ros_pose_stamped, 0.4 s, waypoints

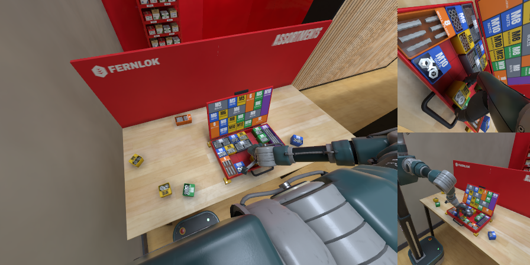R 283 -427 49, -26 -50 -83, 95 1 -30, 63, tips 13 15 124, 24 94 125, 6 93 125, -10 41 61, -21 39 58. Base. Head -20 55. Camera 124 -30 712, 54 -19 -82, -34 -94 0
pose: {position: {x: 0.2828, y: -0.4265, z: 0.0489}, orientation: {x: 0.642, y: 0.708, z: -0.285, w: 0.078}}
gripper: {position: 0.0635}
thumb: {thumb_x: 0.0131, thumb_y: 0.0154, thumb_z: 0.1242}
index: {index_x: 0.0240, index_y: 0.0944, index_z: 0.1249}
middle: {middle_x: 0.0062, middle_y: 0.0934, middle_z: 0.1249}
ring: {ring_x: -0.0099, ring_y: 0.0410, ring_z: 0.0612}
little: {little_x: -0.0214, little_y: 0.0394, little_z: 0.0576}
base: {forward: 0.0000, left: 0.0000, turn_left: 0.000}
head: {pan: -0.348, tilt: 0.961}

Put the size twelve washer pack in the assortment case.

pose: {position: {x: 0.2788, y: -0.4322, z: 0.0680}, orientation: {x: 0.670, y: 0.683, z: -0.282, w: 0.064}}
gripper: {position: 0.0768}
thumb: {thumb_x: 0.0149, thumb_y: 0.0007, thumb_z: 0.1242}
index: {index_x: 0.0240, index_y: 0.0912, index_z: 0.1259}
middle: {middle_x: 0.0068, middle_y: 0.0919, middle_z: 0.1254}
ring: {ring_x: -0.0098, ring_y: 0.0393, ring_z: 0.0650}
little: {little_x: -0.0209, little_y: 0.0395, little_z: 0.0586}
base: {forward: -0.0005, left: 0.0000, turn_left: -0.004}
